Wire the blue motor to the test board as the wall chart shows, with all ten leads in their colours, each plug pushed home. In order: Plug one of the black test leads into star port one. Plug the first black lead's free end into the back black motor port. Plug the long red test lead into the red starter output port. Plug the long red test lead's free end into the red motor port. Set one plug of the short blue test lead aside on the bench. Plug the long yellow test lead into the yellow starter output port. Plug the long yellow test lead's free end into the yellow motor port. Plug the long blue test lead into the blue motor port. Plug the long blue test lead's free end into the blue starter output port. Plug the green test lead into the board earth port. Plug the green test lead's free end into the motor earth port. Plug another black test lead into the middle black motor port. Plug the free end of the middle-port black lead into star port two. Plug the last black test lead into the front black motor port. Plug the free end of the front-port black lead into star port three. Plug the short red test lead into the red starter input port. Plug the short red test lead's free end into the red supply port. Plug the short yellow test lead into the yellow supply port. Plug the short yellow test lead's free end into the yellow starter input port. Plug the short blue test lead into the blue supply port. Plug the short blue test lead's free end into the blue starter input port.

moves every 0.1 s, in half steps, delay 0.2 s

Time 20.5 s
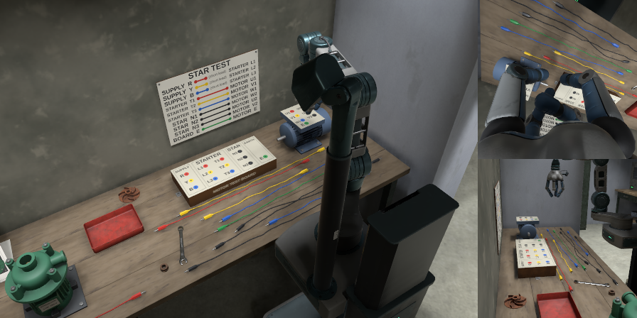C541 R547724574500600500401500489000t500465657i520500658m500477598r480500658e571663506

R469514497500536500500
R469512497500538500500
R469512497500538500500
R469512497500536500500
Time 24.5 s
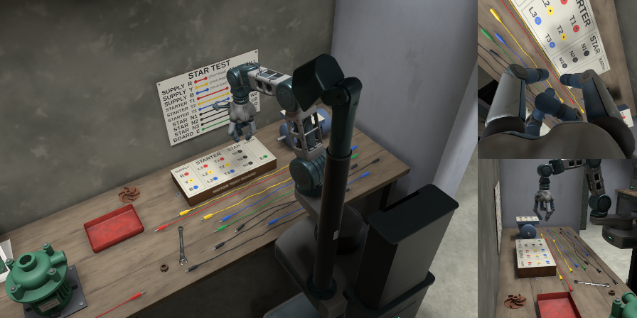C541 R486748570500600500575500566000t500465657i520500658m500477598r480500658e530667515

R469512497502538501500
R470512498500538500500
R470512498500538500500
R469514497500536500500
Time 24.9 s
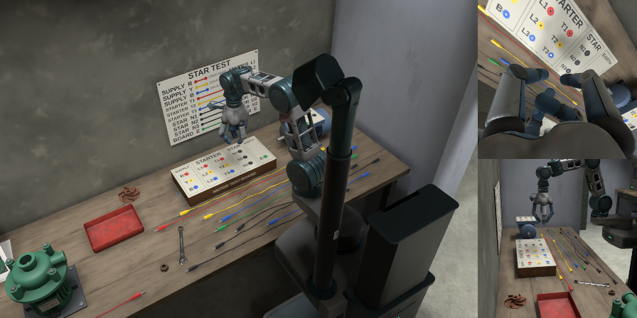C541 R479751569500600500590500543000t500465657i520500658m500477598r480500658e524668516

R469512497500536500500
R469512497500536500500
R469512497503538500500
R469512497503538500500
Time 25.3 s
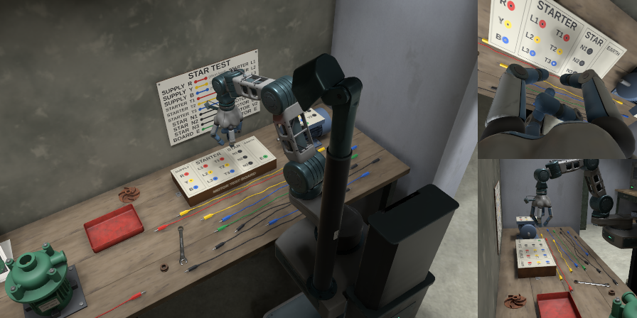C541 R473754569500600499599500516000t500465657i520500658m500477598r480500658e519670517

R469512497500538500500
R470514498500536500500
R476510498500528500500
R484506497502518501500
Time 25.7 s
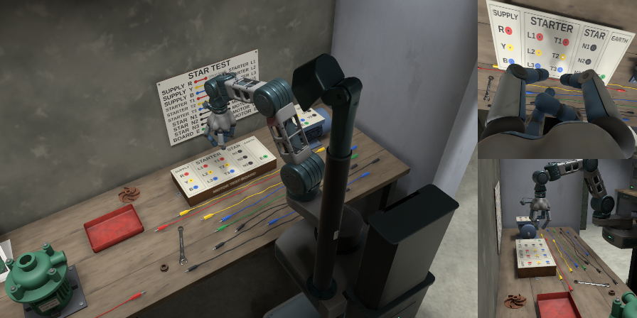C541 R466757568500600500599500488000t500465657i520500658m500477598r480500658e513672517

R493502499502508501500
hold
hold
hold
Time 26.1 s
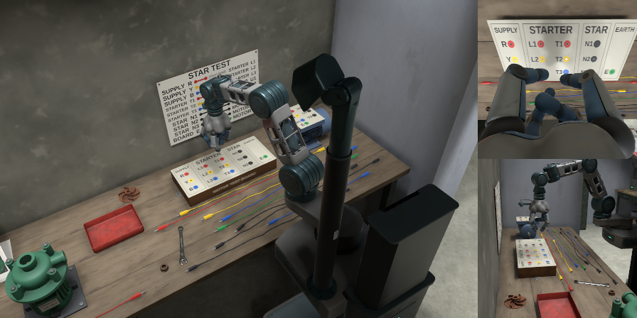C541 R462758568500600500596500473000t500465657i520500658m500477598r480500658e510673517

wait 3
R498506477500496500500
R494514454500490500500
R489520423500484500500
R486524402500480500500
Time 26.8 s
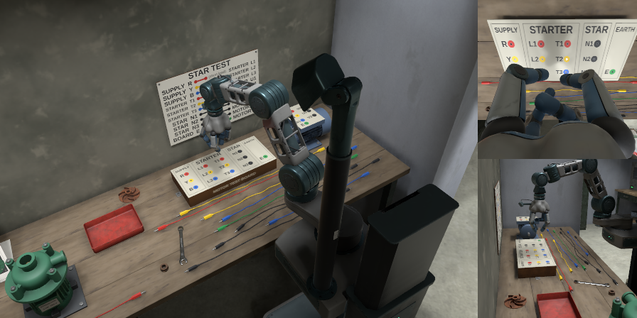C541 R462759566500600500597500474000t500465657i520500658m500477598r480500657e510673516

R485528393498478499500
R485528391498478499500
R485530391500478500500
R486528392500478500500
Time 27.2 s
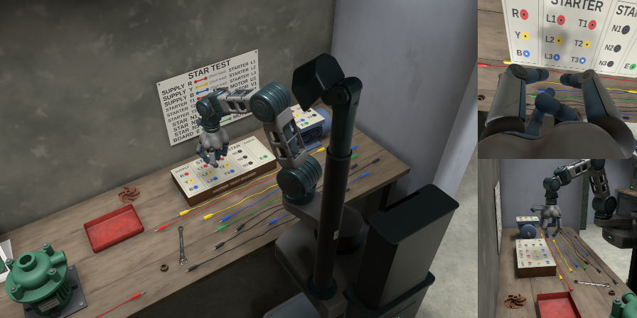C541 R459764547500600500599500487000t500465657i520500658m500477598r480500657e511669506

R485528393498478499500
R485528393497478500500e495496465
R485530393499478502500
R486528395500478500500
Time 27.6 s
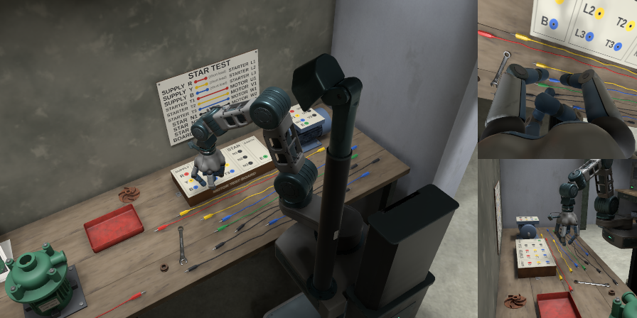C541 R456770524501600500600499504000t500465657i520500658m500477598r480500657e510667495

R485528391500478500500
R485528391500478500500
R486528392497478500500
R485528393497478500500
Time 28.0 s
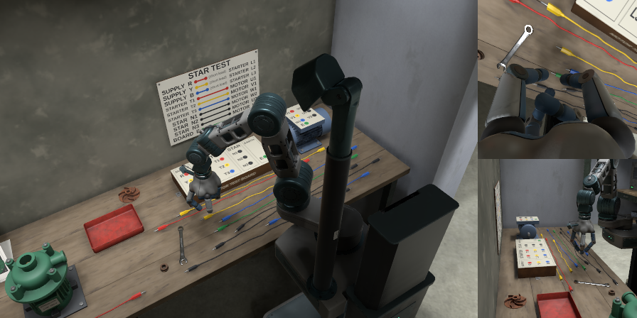C541 R453777501500600501598500520000t500465657i520500657m500477598r480500657e507666487

R485530393500478500500
R485530393500478500500
R485530393500478500500
R485530399499478502500
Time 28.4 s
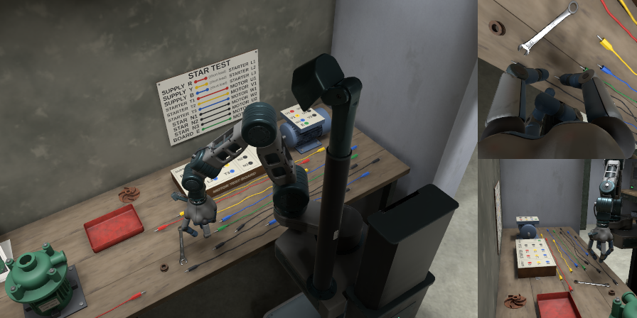C541 R449783478501600500593499536000t500465657i520500658m500477598r480500657e501667476

R489524420499484502500
R494518448499490502500
R496510476499494502500
hold
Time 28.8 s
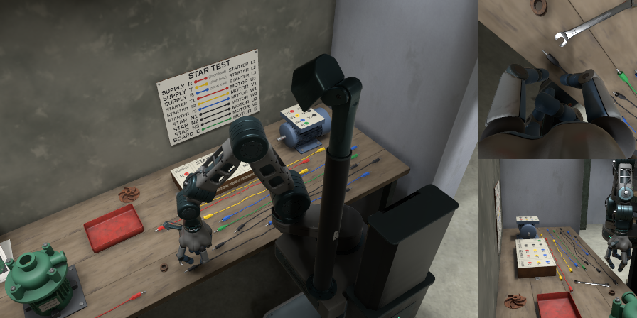C541 R446789457501600500587499549000t500465657i520500657m500477598r480500657e493670465

hold
hold
hold
hold
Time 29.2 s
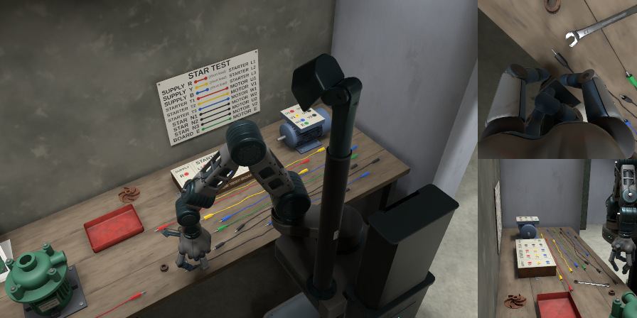C541 R446790454500600500586500552000t500465657i520500657m500477598r480500657e492670463

hold
R489512509499502502500
R477526518498502506500
R471540525495502509500
R472546524495502509500
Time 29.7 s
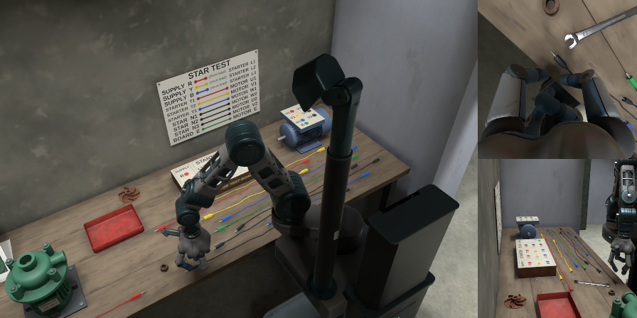C541 R444792455499600499586501551000t500465657i520500657m500477598r480500657e491671464

R482540516495502506500
R492530506
R500520500
R501514498502500501500
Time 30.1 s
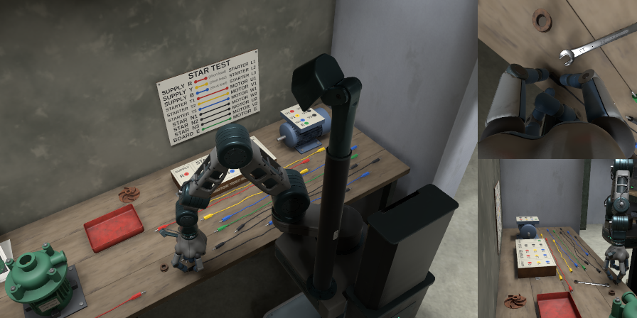C541 R439801459495600496587507550000t500465657i520500657m500477598r480500657e484676467

R500510500
R502508501
R502506501
Rt500499501
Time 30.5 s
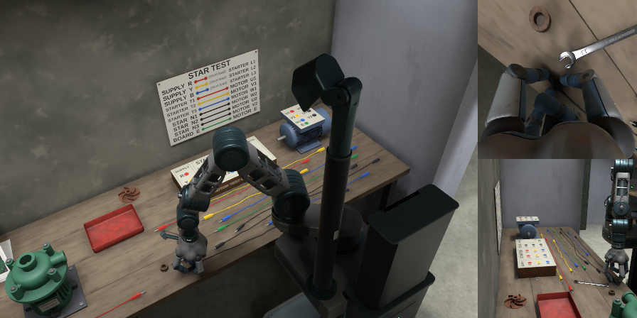C541 R439804459494600496586507550000t500466657i520500657m500477598r480500657e481677466

hold
Rt500498502
Rt500497502
hold
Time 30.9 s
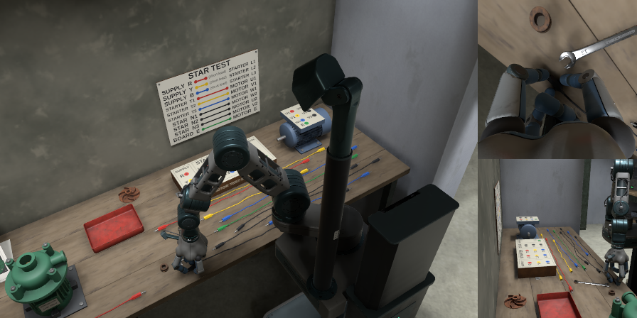C541 R439804459493600496586508550000t500466657i520500657m500477598r480500657e481677467

Rt500497501
R502508501
R502508501501500496500t500499500
Rt500502498
Rt500504497
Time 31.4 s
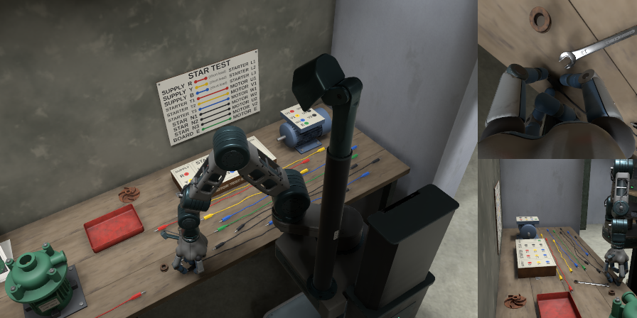C541 R439804459493600496586508550000t500463659i520500657m500477598r480500657e481677467

R503506500t500506497
Ri501500501
Rt500501501r499500501
Rt500498502
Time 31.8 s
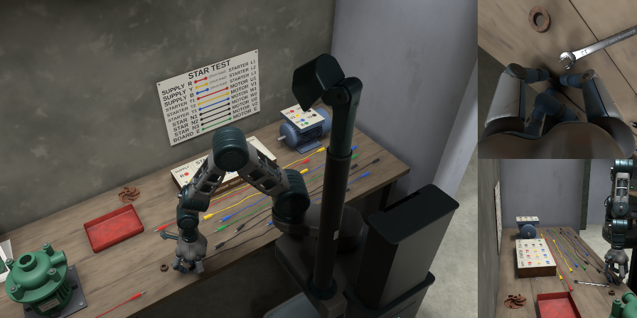C541 R439804459494600496586507550000t500467656i520500657m500477598r480500657e481678466

Rt500494504i502500501
R500508500504500493500t500496502i501500500
R500508500506500490500t500494502r500500499
R500506500505500491500t500496500i500500499
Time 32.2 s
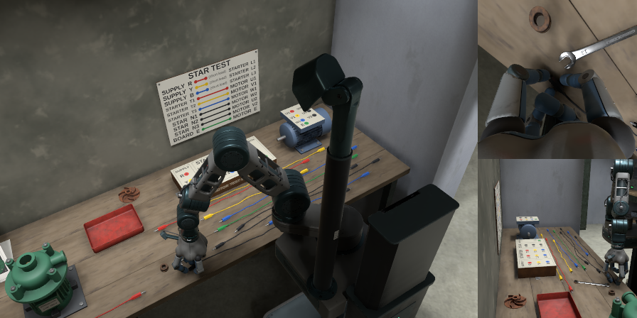C541 R439804459494600496586507550000t500466658i520500658m500477598r480500658e481678467

Ri499500500
Rt500498500
Rt500501500
Rt500502500r500500501
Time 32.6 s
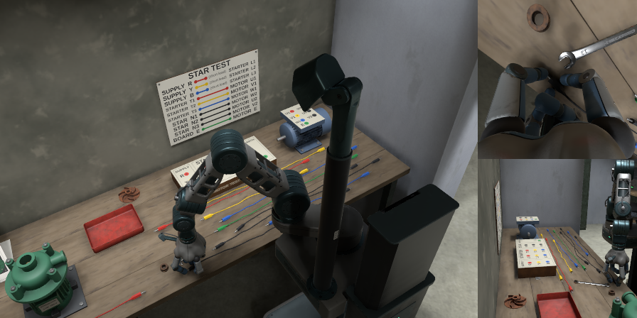C541 R439804459498600499587502550000t500463658i520500657m500477598r480500657e480679465

Rt500503500
Rt500503501i500500501
R500500500500500500500t500503500i501500501
Rt500503500r499500500
Rt500501500
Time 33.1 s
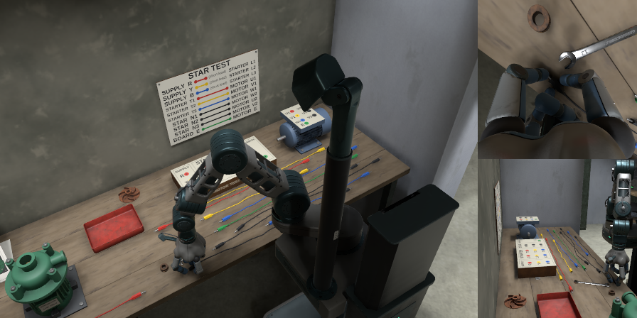C541 R439804459498600499587502550000t500466658i519500657m500477598r481500657e480679465

Rt500499500
Rt500497500i501500499
R502502501t500496499
R502506501t500495499
R502508501501500498500t500495500
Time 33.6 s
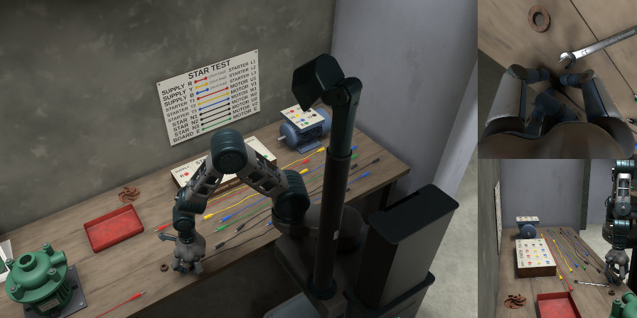C541 R439804459498600499587502550000t500466657i520500658m500477598r480500657e480679465

Rt500498501i499500501
Rt500502501r500500501
Ri498500502
Rt500505500r500500502
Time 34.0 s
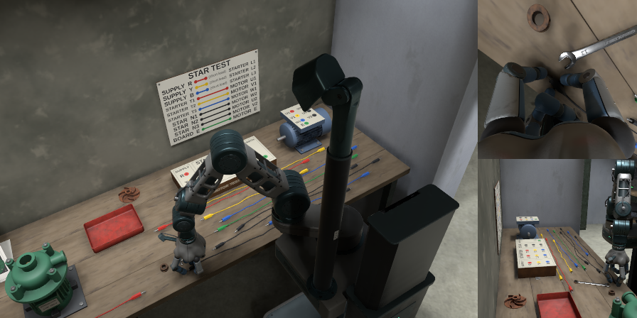C541 R439804459499600499587502550000t500461657i520500657m500477598r480500657e479679465

R503508500t500507500r501500502
Rt500501500i494500500r507500500
Rt500497500i491500498r516500492
Ri489500497
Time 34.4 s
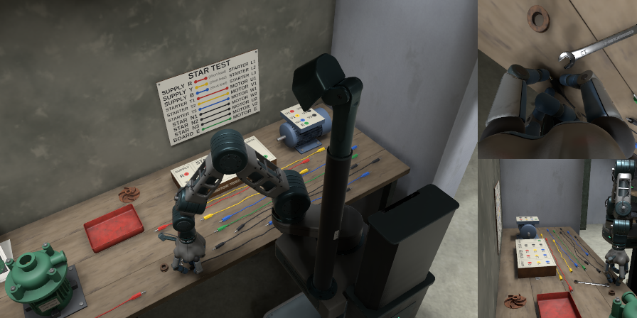C541 R439804459498600499587502550000t500468658i519500659m500477598r480500659e480679465

Rt500497500i492500497r512500493
Rt500497500i493500497r511500494
Ri495500496r511500494
Rt500499500i497500497
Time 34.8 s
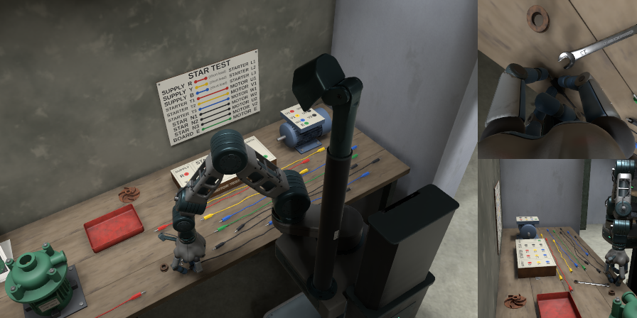C541 R439804459498600500587502550000t500463658i515500658m500477598r487500656e480679465

Rt500501500i498500497
Rt500502500i498500498r511500494
Rt500503500r512500494
Ri496500500r512500493
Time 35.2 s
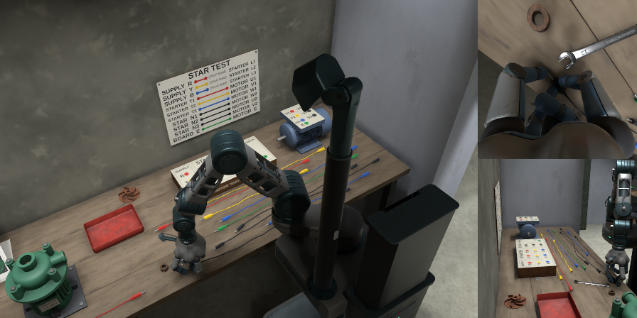C541 R439804459498600500587502550000t500462658i517500657m500477598r489500655e479679465

Rt500503500i494500500r512500493
Ri493500500
Rt500500499i493500500
Rt500498499i492500499r514500491
